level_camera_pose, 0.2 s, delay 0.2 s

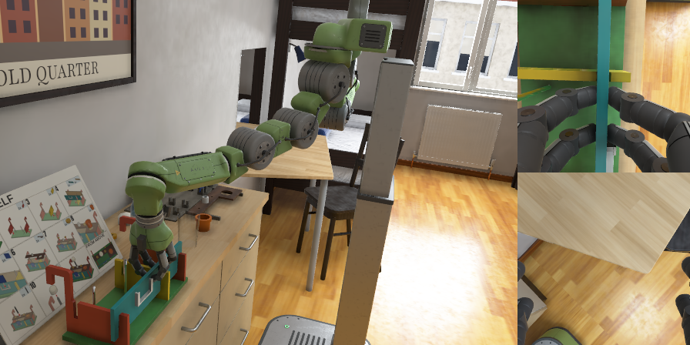R 383 460 2206, -25 90 37, 88 5 48, 126, tips 18 -74 147, 18 74 147, -18 74 147, -18 -74 147. L -198 582 936, 3 98 22, 96 3 -27, 1, tips 18 7 145, 18 -10 146, -18 -10 145, -18 8 145. Base. Camera 686, 3 32 95, 100 -9 0
R596615802475590537588505548126t500500500i500500500m500500500r500500500 L451646484503598522596503473001t500500500i500500500m500500500r500500500 B500500500

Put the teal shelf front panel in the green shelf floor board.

L450648484503598522596503473000t499463472i500552448m500549456r500454461
